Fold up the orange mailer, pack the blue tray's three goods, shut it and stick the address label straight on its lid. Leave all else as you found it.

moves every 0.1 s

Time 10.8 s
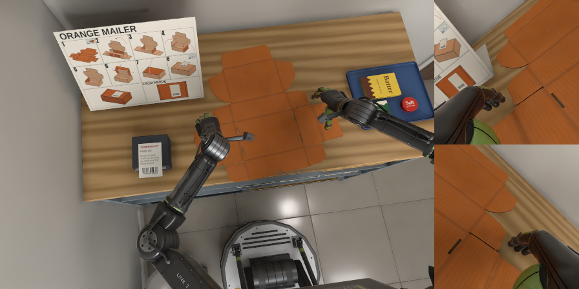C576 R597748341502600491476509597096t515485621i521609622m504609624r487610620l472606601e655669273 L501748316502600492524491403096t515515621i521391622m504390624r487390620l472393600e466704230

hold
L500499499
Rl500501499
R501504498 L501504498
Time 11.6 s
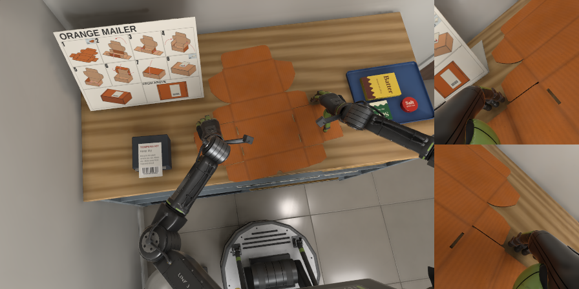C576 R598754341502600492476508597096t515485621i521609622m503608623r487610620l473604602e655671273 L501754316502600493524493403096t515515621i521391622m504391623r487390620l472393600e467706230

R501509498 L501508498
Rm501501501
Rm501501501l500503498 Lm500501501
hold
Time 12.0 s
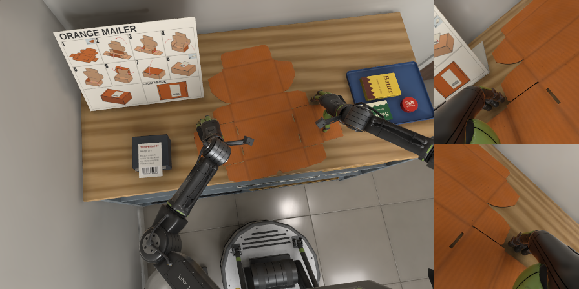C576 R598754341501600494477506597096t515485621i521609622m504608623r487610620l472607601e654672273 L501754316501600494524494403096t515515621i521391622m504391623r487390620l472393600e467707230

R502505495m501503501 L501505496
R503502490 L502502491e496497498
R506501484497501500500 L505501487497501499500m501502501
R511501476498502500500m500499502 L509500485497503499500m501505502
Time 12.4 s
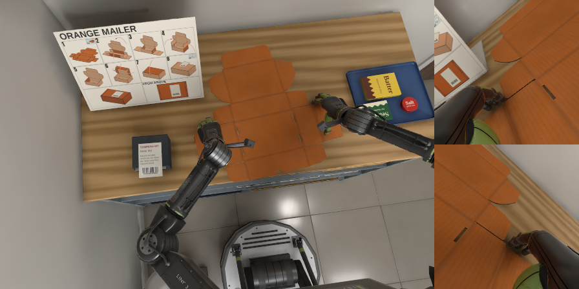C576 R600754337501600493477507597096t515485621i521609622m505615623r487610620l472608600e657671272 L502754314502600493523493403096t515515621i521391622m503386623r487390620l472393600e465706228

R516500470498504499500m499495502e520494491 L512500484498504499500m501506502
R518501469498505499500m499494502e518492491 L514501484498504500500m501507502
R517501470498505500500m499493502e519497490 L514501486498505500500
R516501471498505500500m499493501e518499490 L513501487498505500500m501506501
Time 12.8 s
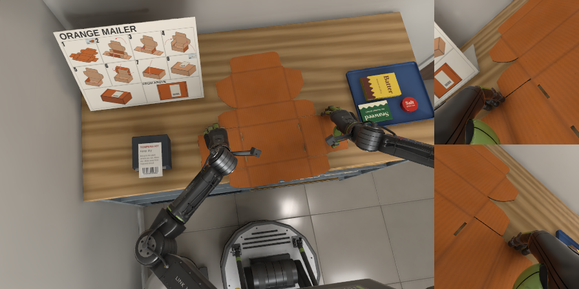C576 R607754325501600493484507598096t515485621i521609622m504613624r487610620l472608600e667668268 L508754308501600493516493402096t515515621i521391622m504390624r487390620l472393600e464707227

R512496480m499493501 L510496491498504499500m501505501
R506487494m499493501 L505487499
R501483503m500498500 L501483505
Rm500502499 Lm500498499
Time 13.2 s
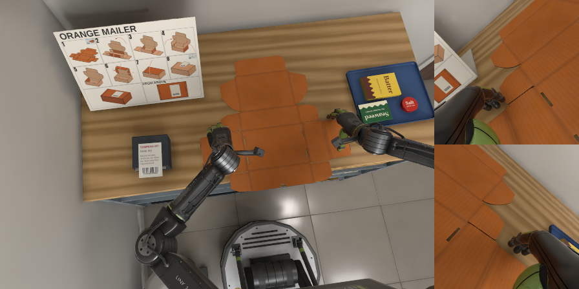C576 R609749323501600492486508599096t515485621i521609622m504606624r487610620l472608600e671666265 L510749308502600491514491401096t515515621i521391622m505394625r487390620l472393600e464705228

Rm501503499 Lm499497499
L500498499m499497499
hold
Rm500501500 L500498499m500499500
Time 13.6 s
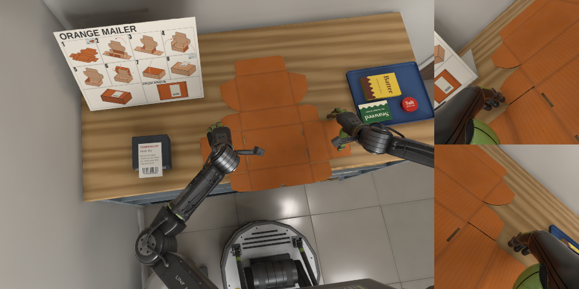C576 R609749323501600492486508599096t515485621i521609622m504609624r487610620l472608600e671666265 L510749308502600491514491401096t515515621i521391622m504391624r487390620l472393600e464705228

R500498499 L501497498t500495502i500504502m500505501r500506502l500505503
R497493499 L504489494501500501500t500489503i500510503m500511502r500512502l500509505
R494489498500499500500 L509482489503500501500i500510503r500511501
R490490498500492500500 L516485482508500501500t500493501i500508501m500513500r500512500
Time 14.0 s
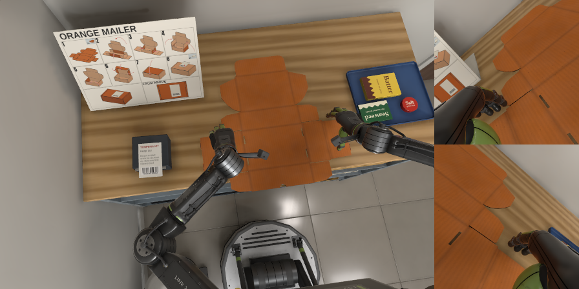C576 R607747322501600491484509598096t515485621i521609622m504609624r487610620l472608600e671665265 L513744306501600495514495401089t515505624i521401625m504401625r488402622l472401605e464704228

R486494498501485501500 L522494475513500502500i500513500m500512500r500511500
R484497497501482501500 L525499473516500502500t500491500i500512500m500512500r500512500
R485498497501482501500e494497503 L525501473517500502500t500488500i500512500m500512500r500512500l500492496
R485499498501482501500 L524501473516500502500t500488500i500512500m500512500r500512500e502516490
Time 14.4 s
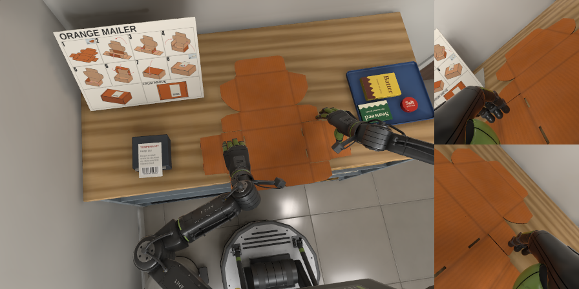C576 R600746322502600493458507590096t515485621i521609622m504609624r487610620l472608600e669664266 L523744295497598519513520403062t515494624i521417625m504418625r488418622l472397603e463710222

R484498498501481501500 L524501473516500502500t500489500i500510500m500505500r500505500e506517492
R484499497501482501500 L524502474517500502500t500489500i500505500m500505500r500504500e510520493
R484499498501482501500 L524503474517500502500t500496500i500502500m500502500l500501501
R484499498501482501500 L524502474516500502500t501483497i500510498m500508498l500502501
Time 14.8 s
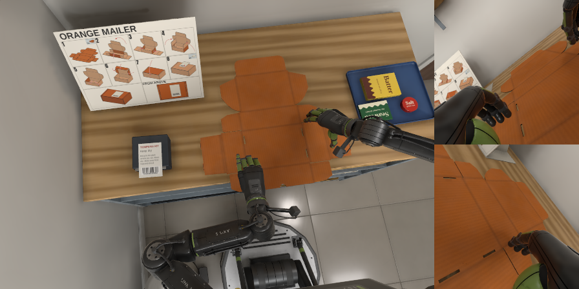C576 R593746321503600495434506575096t515485621i521609622m504609624r487610620l472608600e666664267 L534744285493590544512544411044t515483624i521425625m504424625r488423622l472395602e466719218

R485498498501482502500 L524502474516499502500t500497500i500503500m500501500r500501500l501509505
R485499497501481502500 L524504475517499502500t501484497i500508499m500504499l501517507
R484499497501481501500 L524506476517500502500t499506501i500495501m500497501l500523506e520522492
R484499497501482501500 L523511478516500502500l500517503e520520492
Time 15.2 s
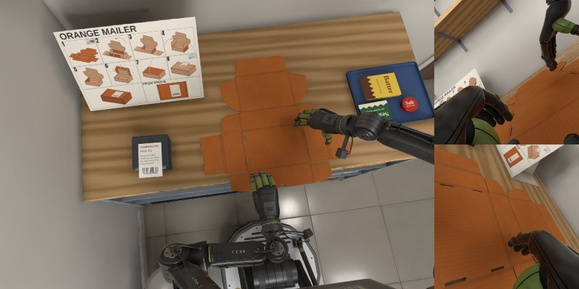C576 R586746320502600496416504553096t515485621i521609622m504609624r487610620l472608600e664668269 L545746275491576565511565425033t515475624i521428625m504426625r488424622l472417609e475730215

R484499498502482501500 L522517480517500502500e521520491
R485499497502482501500 L519523485517499502500l500503500
R485499497501481501500 L515525491515500502500
R484500498501481501500 L508516502510500502500
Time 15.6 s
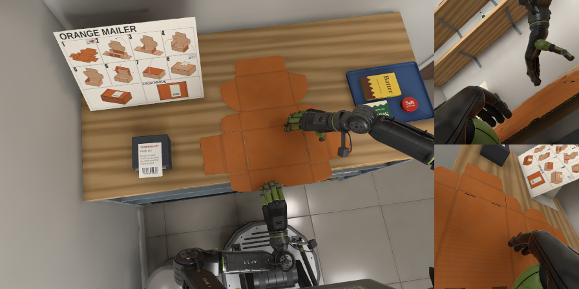C576 R579746319501600498404502527096t515485621i521609622m504609624r487610620l472608600e660675271 L552756271488558580509581442042t514482624i521425625m504425625r488424622l472422609e484738211

R484501498501482501500 L501505513
R485502498501482501500 L497500519
R486504498501482501500e481511505 L497499518
R490509498502482501500 L498498510
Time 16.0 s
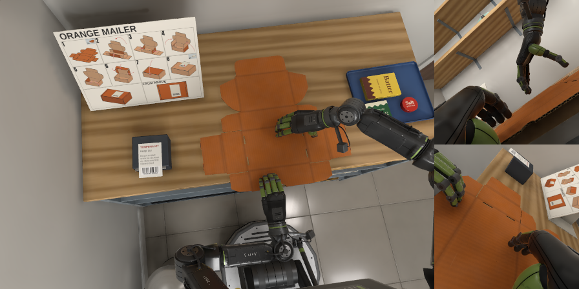C576 R573748319500600499400500500096t515485621i521609622m504609624r487610620l472608600e652681274 L552756278487557581508582444042t514482624i521425625m504425625r488424622l472422609e485737213

R496512498502483501500
R499512498501489500500
R500511499
R500511499
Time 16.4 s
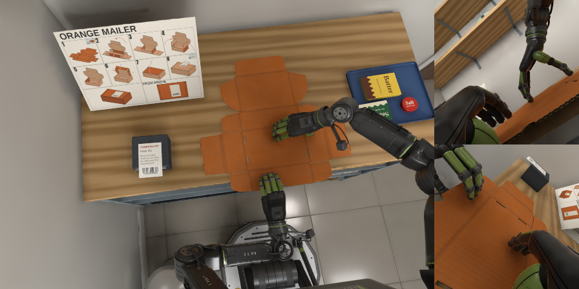C576 R572754319500600500401500487096t515485621i521609622m504609624r487610620l472608600e647686274 L551756279487557581508582443042t514482624i521425625m504425625r488424622l472422609e485737213

R501510499
hold
R501503499
Rt500502501i500499500
R500502499t500508502i500496501m499497500
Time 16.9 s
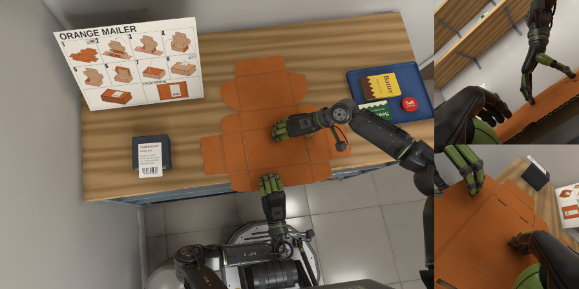C576 R572755319499600500401499487096t515485621i521608622m505610623r487610620l472608600e647688274 L551756278487557581508582443042t514482624i521425625m504425625r488424622l472422609e485737213

R500503499t500514503i500493502m499496501
R500506499 L500498501
R500509499t500512503i500496502 L500496502
R500510498t500508502i500500501 L500489502498500499500e498496506
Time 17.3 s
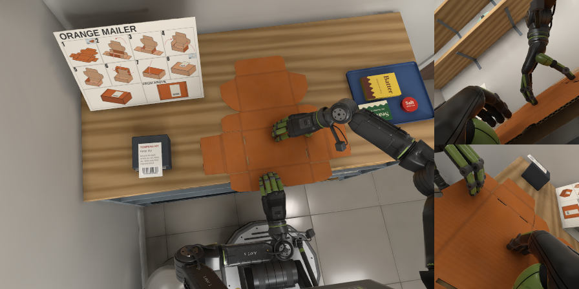C576 R572755319500600501401500487096t515489622i521602624m505609623r487610620l472608600e646688274 L552755279487557581508582443042t514482624i521425625m504425625r488424622l472422609e485737213

Rt500505502i500502500m499498501 L500482502496500499500e496494508
Rt500503501i500503499m499499501 L499477505493500499500
Rt500501501i500504499 L498475509490500499500t501499500
Rt500501500i500504499m499501501 L498475514488500498500t501497500
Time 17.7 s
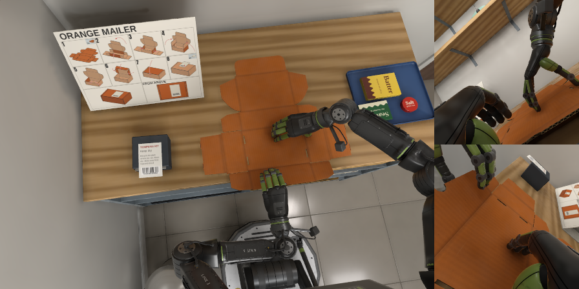C576 R572755319499600501401500487096t516488623i521605624m505607623r487610620l472608600e646688274 L551747281488566574510575435046t514486624i521425625m504425625r488424622l472422609e483734217

R502511498t499500500i500502499 L497476518488500498500t501494500
Ri500501499 L497480522488500499500t501492500e500486520
Rt500500499 L497484526488500499500t501490499
Rt500499499 L497489529488500498500t502487499
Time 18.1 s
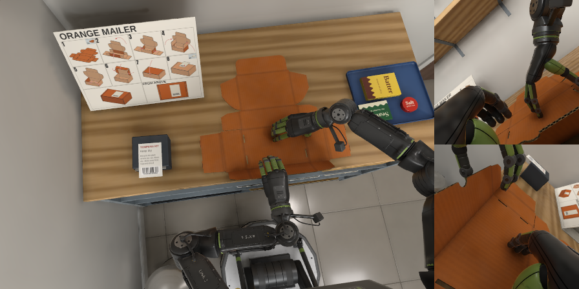C576 R571755319499600501401499487096t516487622i521607623m503607624r487610620l472608600e646688274 L550740289490579561512561422049t514489625i521425625m504425625r488424622l472422609e483729225

Ri500501500 L497494530488500498500t502486499
Rt499502501i500499500 L497499528489500498500t503486499
Rt499507502i500497501m501500501 L497504526490500498500t503487499e502490513
Ri500497501m501499501 L498507522492500499500t503487498
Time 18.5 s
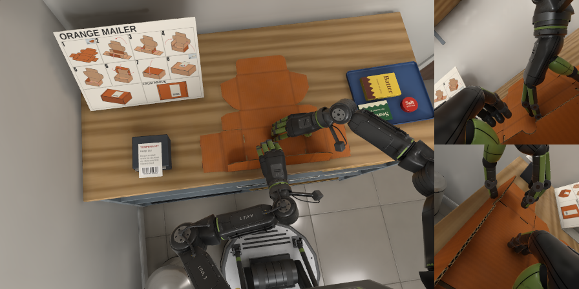C576 R571755319499600501401499487096t516487622i521606623m503607624r487610620l472608600e646688274 L548740300493589546513546412043t514483625i521425625m504425625r488424622l472422609e484724231

Rm501499501 L498507517495500499500
Rt499504501m501499501 L498507512
Rt499502501i500501500m501499501 L498507508t502493499
Rt499501500i500502499 L499505505t501495500
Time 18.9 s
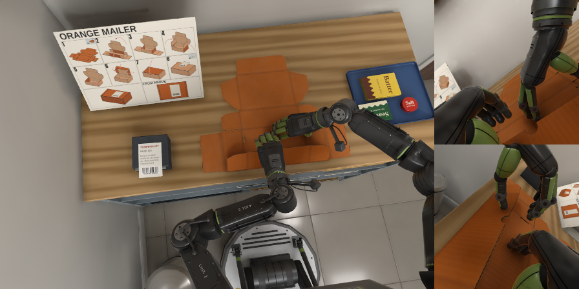C576 R572755319499600501401500488096t516488622i521605624m503608623r487610620l472608600e646688274 L548742306494591541513542410038t516478624i521425625m504425625r488424622l472422609e485723232

Rt499500500m501500500 L499503502t501496500
Ri500502499 L500498494498499500500t501497500
L501494487497499500500
Rt500504501i500499501 L502493482496500500500t501499500
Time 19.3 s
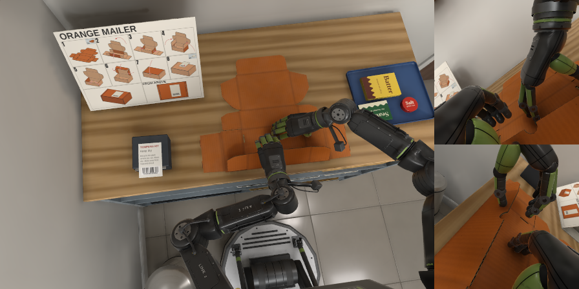C576 R571755319500600501401500488096t516487622i521607623m504607623r487610620l472608600e646688274 L548740303495592539514540409036t516476624i521425625m504425625r488424622l472422609e485723233

Rt499505501i500498501m500500501 L502496480495500500500t500501500
R503510497 L502500482495500500500t500502500e500500500
Rt499503501 L502503485496500500500t500503500
L501504487496499500500t500503500
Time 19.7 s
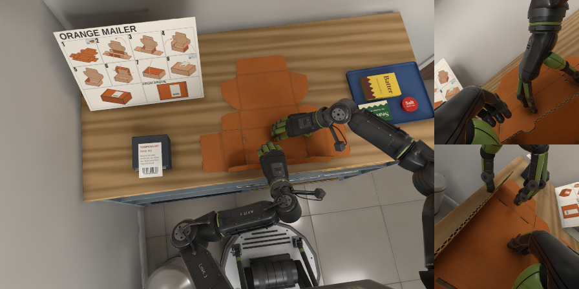C576 R572755319500600501401500487096t516488622i521606624m503608623r487610620l472608600e646688274 L549740295495594533514534407038t516478624i521425625m504425625r488424622l472422609e485724232

Rt499502500i500501499 L501505488495499500500t500503501
Rt499502500m501500501 L502505490495500499500
Rt499501500 L502505491495500499500t499501500
Rt499504501i500499500m500499501
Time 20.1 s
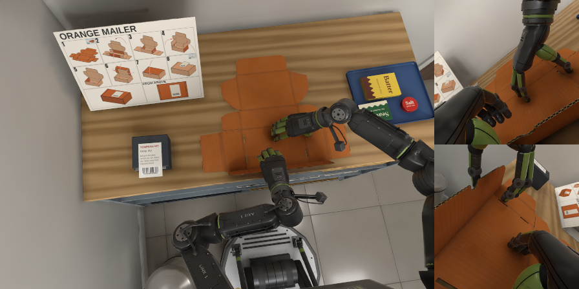C576 R572755319500600501401500487096t516488622i521606623m504608623r487610620l472608600e646688274 L550742290496596526515527405041t516481625i521425625m504425625r488424622l472422609e486725231

Rt499508502i500497501m500498501
Rt499509502
Rt499510502i500497501
Rt499507502i500499501
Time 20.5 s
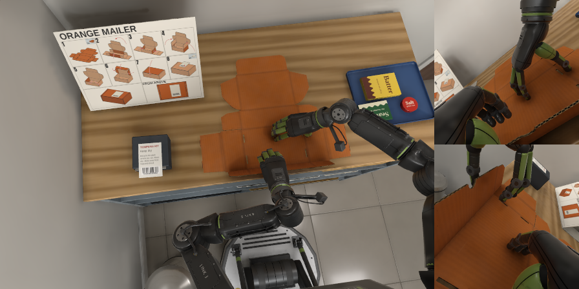C576 R572755319500600501401500487096t516489623i521603624m503609623r487610620l472608600e646688274 L550742290496597526515526405042t515481624i521425625m504425625r488424622l472422609e486725231

Rt499504501i500501500m501498501
Rt499502500i500502499m501499501 L499500500
Rt499501500i500503499
Rt499500500i500503499
Rt499502501i500501500
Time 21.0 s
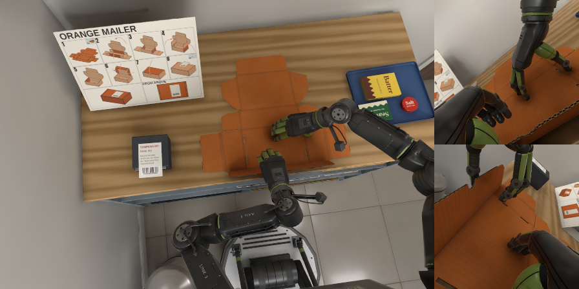C576 R572755319500600501401500487096t516487622i521606623m504608623r487610620l472608600e646688274 L550742290496597526515526405042t515481624i521425625m504425625r488424622l472422609e486725231

Rt499505501i500499500m500499501
Ri500498501
Rt499504501i500499500 L501492496
L501478491
Rt499503501i500501500 L496471489500503500500e495488507
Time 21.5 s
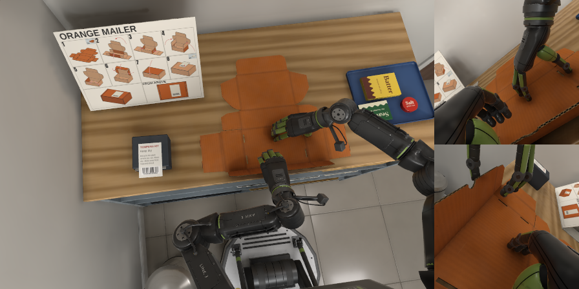C576 R572755319500600501401500487096t516488622i521605624m503608623r487610620l472608600e646688274 L550738288496597526515526405042t515481624i521425625m504425625r488424622l472422609e486724233

Rt499504501i500501500 L486473489499508501500
Rt499505501i500499500 L477480488497513501500t500512500i500488500m500488500r500488500l500489500
Rt499503501i500499500 L473489483496517501500l501490500
Rt499501500i500501500m501500501 L471495480497518501500
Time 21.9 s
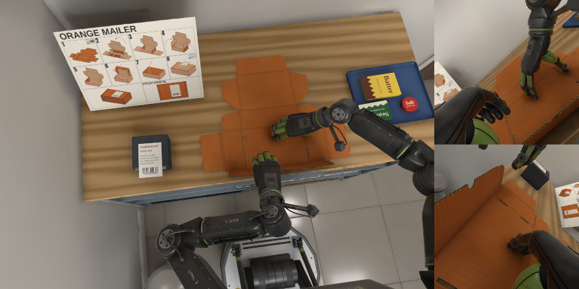C576 R572755319500600501401500487096t516488622i521605624m503608623r487610620l472608600e646688274 L542729282499597523497523403060t515490624i521416626m504415625r488415622l472412610e473717228

Rt499500500i500502500 L472498478497518501500l500498499
Rt499501500 L473500479496518501500
L472500483496518501500
L472500483497518501500l500499500
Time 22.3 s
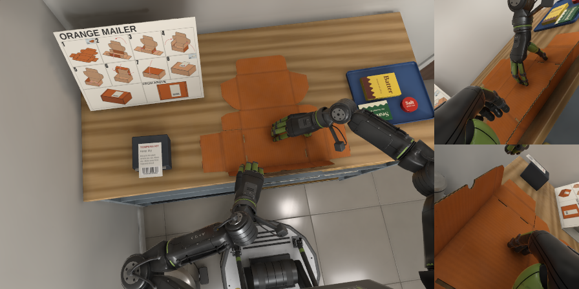C576 R571755319499600501401499488096t516487622i521607624m504608623r487610620l472608600e646688274 L529729273503598517470517406065t515493624i521413625m504413625r488412622l472411609e454707209

Rt499500500i500501500 L472501479497518501500l501500500
Rm500501501 L476507478496518501500
L481517481496518501500
Rt499499500 L488526489497517501500
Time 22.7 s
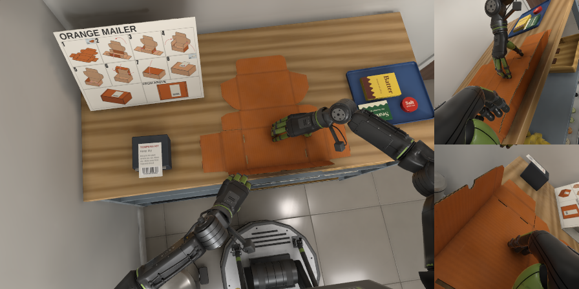C576 R571755319499600501401499488096t516487622i521608623m503607623r487610620l472608600e646688274 L519733263506599511445512418065t515494624i521413625m504413625r488412622l473411609e444691190

L494532498497516501500
Ri500500499 L499535503498512501500
L501535503
L501527502
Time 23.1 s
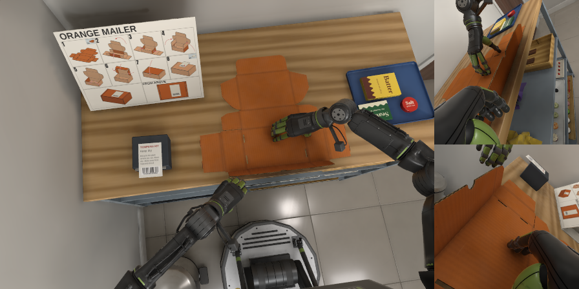C576 R571755319499600501401499487096t516486622i521605624m503607624r487610620l472608600e646688274 L517748263506600507431509428065t515494624i521413625m504413625r488412622l473411609e445694189

L500512501
L501502500
hold
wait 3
L502498500
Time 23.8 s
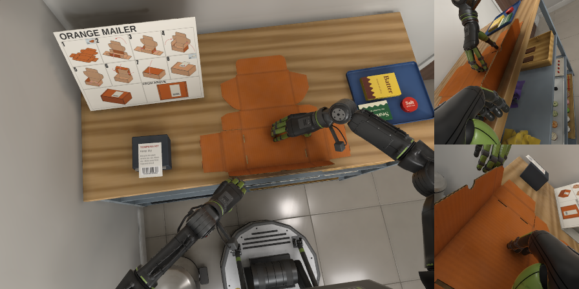C576 R571755319499600501401499487096t516486622i521604625m503607624r487610620l472608600e646688274 L517751263506600507431509428065t515494624i521413625m504413625r488412622l473411609e445696189

hold
hold
hold
R503512498 L496499513500497499500
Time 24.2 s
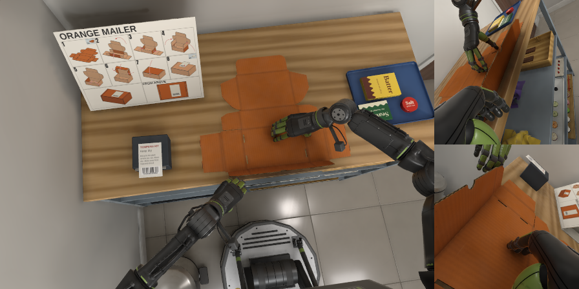C576 R571755319499600501401499487096t516486622i521604625m503607624r487610620l472608600e646688274 L517751264506600507432509427065t515494624i521413625m504413625r488412622l473411609e445696190

R503513498 L490497527500493497500
L489493533498490496500
L493489532496489496500t500501500i500499500m500499500r500499500l499499500e505505518
L498491527494489497500
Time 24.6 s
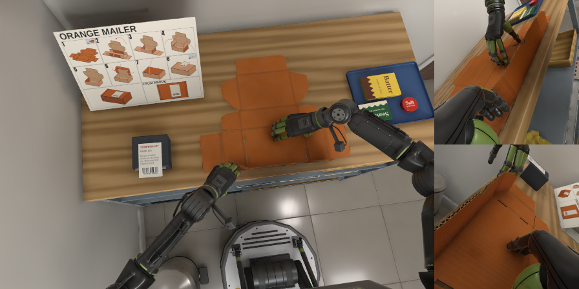C576 R571755319499600501401499487096t516486622i521604625m504607623r487610620l472608600e646689274 L513748277511599504444510418066t515494624i521413625m504413625r488412622l472410609e447699195

L502494521493491498500l500499500
L503496517492492497500m500498500
L504497517492491497500
L510498518494488497500
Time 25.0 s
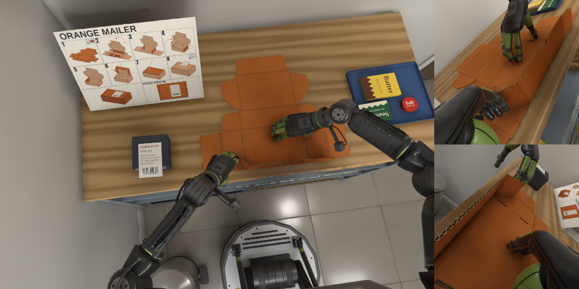C576 R571755319499600501401499487096t516486622i521604625m504607623r487610620l472608600e646689274 L514747285516599495457502410067t515494624i521412625m504412625r488411622l473409609e450702204

L516499518495486497500m500498500
R504513497 L519500514497484497500
L521500510499482497500t500499500m500501500r500501500l500501500
L522499505500482497500
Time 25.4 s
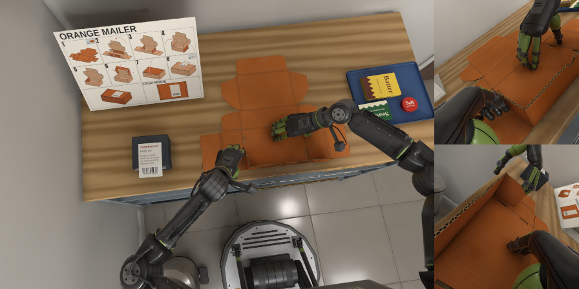C576 R571755319499600501401499487096t516486622i521604625m504607623r487610620l472608600e646688274 L522747290523597496481500402067t515494624i520413625m504411625r488412622l473410609e456708211

L522498501502482498500t500498500i501501500m500504500r500503500l500502500
L520499499503482499500t500493500i500503500m500501500
L518499499503482500500t501486500i500507500m500503500r500505500l500505500
L516499500502483500500t501477497i500511499m500506499
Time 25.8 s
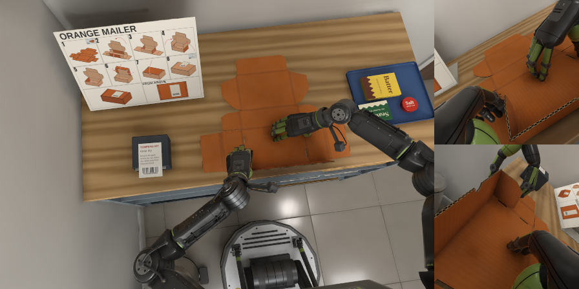C576 R571755319499600501401499487096t516486622i521604625m504607623r487610620l472608600e646688274 L530746291524597506509505400052t516483624i520419625m504415625r488416622l473415609e462715215

L515499501501485499500t501478496i500512499m500508499r500506500l500506500
L512500502500491500500t501479495i500513498m500510499r500508500l500507500
L510500503499498500500t502487497i500508499m500506500
L508500503499502500500t503488497i500507499m500504500
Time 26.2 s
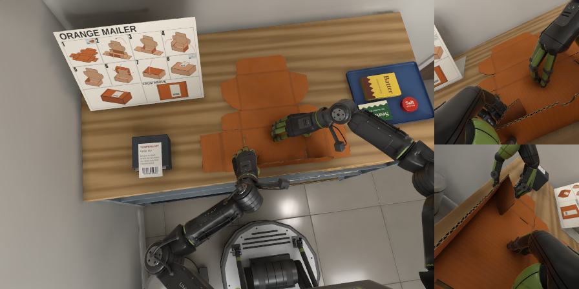C576 R571755319499600501401499487096t516486622i521604625m503607623r487610620l472608600e646688274 L535746292524597509519504402024t514467621i520431624m504425624r488424622l473422609e468720219

L508500503499504500500t503492498
L508499503499505500500t503491497i500504499
L509500502499506500500t504483495i501511498m500508499r500508500l500508500
L508501502499505500500e500496506
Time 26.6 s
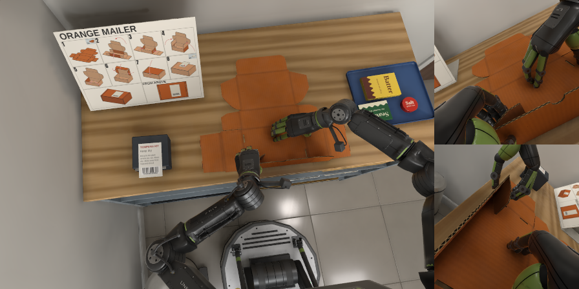C576 R571755319499600501401499488096t515486622i521604625m503607623r487610620l472608600e646689274 L537746292524597506513503401017t513465621i520435624m504430624r488429622l473427609e469720220

L509501501499504500500t504483495i500510498m500507499r500507500l500507500e501497506
Lt504485495i500508498m500506499r500506500l500506500
Ll500505500
Lm500504500r500504500l500504500
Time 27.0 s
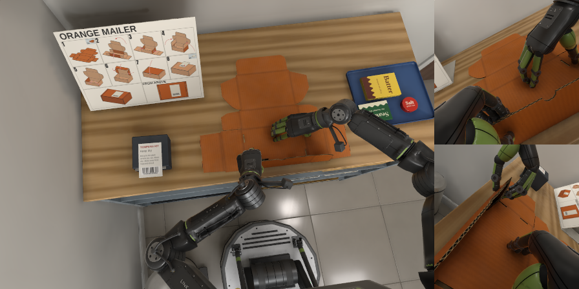C576 R571755319499600501401499488096t515486622i521604625m503606623r487610620l472608600e646689274 L538747292524597505512502401006t513460621i521440623m504438623r488436622l473435609e469719222

Lt504490497i500506499m500501501r500503500l500503500
L504500501
L506500500499502500500t505485495i500508498m500502500
L508501499499503500500t505484493i500508497m500502499
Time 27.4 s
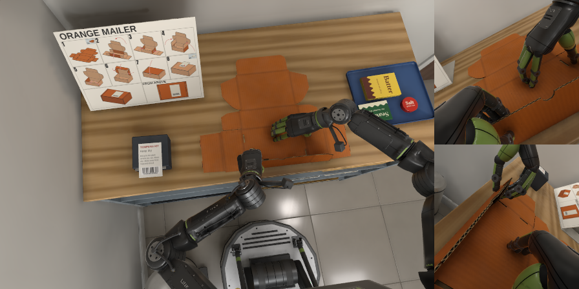C576 R571755319499600501401499488096t515486622i521604625m503606623r487610620l472608600e646689274 L538746292523597504511502401004t513459621i521440624m504439623r488439622l472437609e469719222

L508501498t505483493i499512496m500504499r500503500l500503500
L509500498
hold
L507501500t506483493i500514495m500503499r500502500l500502500
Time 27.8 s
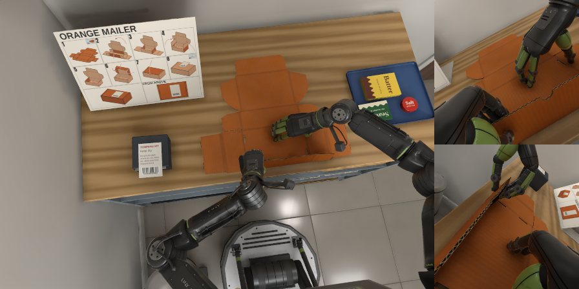C576 R571755319498600501401498487096t514485622i521604625m504606623r487610620l472608600e646689274 L540746291523597504510502401003t513458621i520440624m504442623r488442622l472440609e470719222

hold
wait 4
L506501499
L506501497501502500500
L505501496502502500500t505486495i500511497
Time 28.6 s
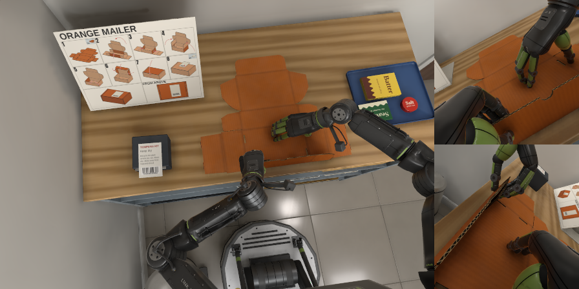C576 R571755319498600501401498487096t514485622i521604625m504606623r487610620l472608600e646689274 L540746291523597506510503401002t513458621i520440624m504442623r488443622l472441609e470719222

L503501498t502495499i500504499m500501500
L500501500t500501500i500499500m500499500r500499500l500499500
L495502501499503500500t500503500i500497500m500497500r500497500l500497500
L489501502499505500500t500499499i500500499m500500499r500499500l500499500
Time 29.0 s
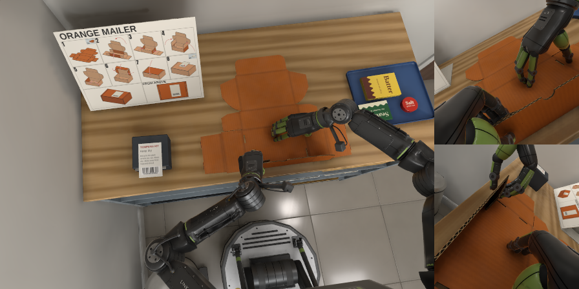C576 R572755319498600501401499487096t514485622i521604625m504606623r487610620l472608600e646689274 L538746291524597505507503400009t513462622i519437625m504440623r488441622l472439609e468719221

L483500502500507500500t500500499i500499500m500498500r500498500l500498500
L479499502500509500500t499506500i500494500m500493501r500492500l500492500
L476500502500513501500t500516501i501485501m500487502r500487500l499485500
L475499502500517502500i501492501m500493502r500490500l500490500
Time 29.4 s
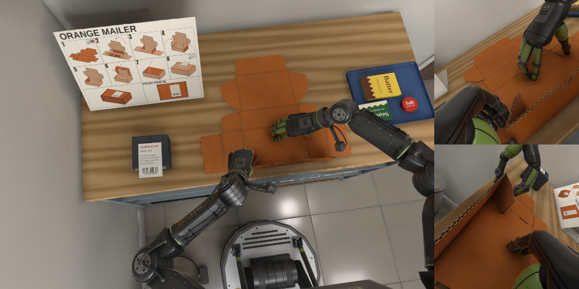C576 R572755319498600501401499487096t514485622i521604625m504606623r487610620l472608600e646689274 L529747291523597501490503401030t514474623i520427625m504431624r488431622l472428609e461714216

L474499501501518503500t501518501i501491500m500489501r500488500l501489500
L474499501501518503500t501507501i501498500m500494501r500493500l501494500
L475498504501518504500t501505501i500495500m500493500r500493500l500493500
L478498506501517504500m500496500
